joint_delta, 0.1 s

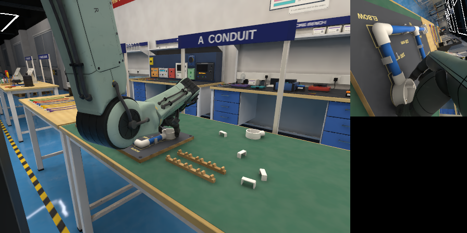R joints -36 3 96 41 -75 -103, 403 397 39, 37 32 -87, -61 79 4, 36, tips 19 18 149, 20 93 150, 8 53 76, -13 51 67. Torso joints 717. Camera 90 -350 337, 40 87 -27, 91 -42 -1

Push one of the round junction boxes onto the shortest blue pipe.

R499492508500499501485t501521497i502480497m500500500r500500500
